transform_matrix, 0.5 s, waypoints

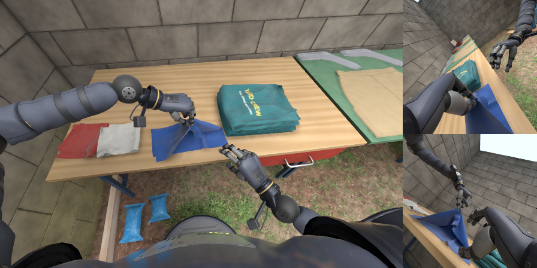R 353 -114 885, 72 48 -49, 40 28 87, 60, tips 15 8 124, 24 82 125, 6 84 125, -10 40 66, -22 39 59. L 467 4 949, 3 -26 -97, -12 96 -26, 0, tips 14 -38 125, 17 -51 126, 7 -45 63, -10 -43 56, -22 -42 51. Base. Head -5 55. Camera 122 -7 1372, 57 -5 -82, -9 -100 0
right matrix: -0.560 0.404 0.723 0.353 0.828 0.281 0.484 -0.114 -0.008 0.871 -0.492 0.885; gripper: 0.060; thumb: 0.015 0.008 0.124; index: 0.024 0.082 0.125; middle: 0.006 0.084 0.125; ring: -0.010 0.040 0.066; little: -0.022 0.039 0.059
left matrix: -0.992 -0.124 0.033 0.467 -0.129 0.957 -0.259 0.004 0.000 -0.261 -0.965 0.949; gripper: 0.000; thumb: 0.014 -0.038 0.125; index: 0.017 -0.051 0.126; middle: 0.007 -0.045 0.063; ring: -0.010 -0.043 0.056; little: -0.022 -0.042 0.051
base: 0.000 0.000 0.000
head: -0.088 0.960

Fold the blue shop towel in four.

right matrix: -0.358 0.245 0.901 0.334 0.934 0.107 0.342 -0.097 -0.013 0.964 -0.267 0.870; gripper: 0.034; thumb: 0.015 0.019 0.125; index: 0.024 0.069 0.126; middle: 0.007 0.070 0.126; little: -0.021 0.039 0.060
left matrix: -0.992 -0.125 0.033 0.451 -0.130 0.957 -0.259 0.005 0.001 -0.261 -0.965 0.951; thumb: 0.019 -0.072 0.108; index: 0.024 -0.018 0.107; middle: 0.007 -0.044 0.063; little: -0.021 -0.041 0.051
head: -0.085 0.960
